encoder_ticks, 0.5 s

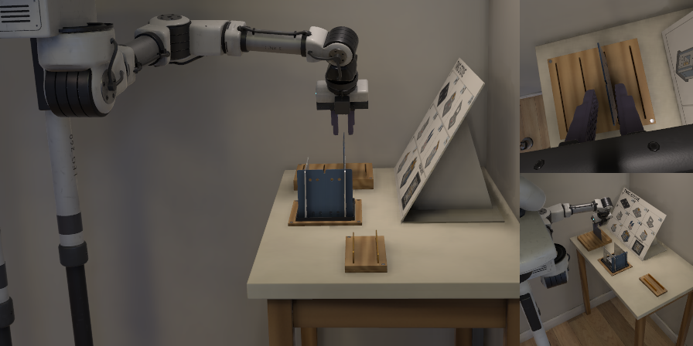R joints -87 99 96 90 -69 -90 80, 637 488 127, -6 50 -87, 99 12 0, 22. Torso joints 618. Base. Camera 893 -1410 495, -23 95 -24, 97 22 -5
1053,3173,3135,3075,1261,1028,2954,22,618,0,0,2048

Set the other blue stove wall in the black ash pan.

1052,3160,3145,3066,1276,1042,2960,22,618,0,0,2048
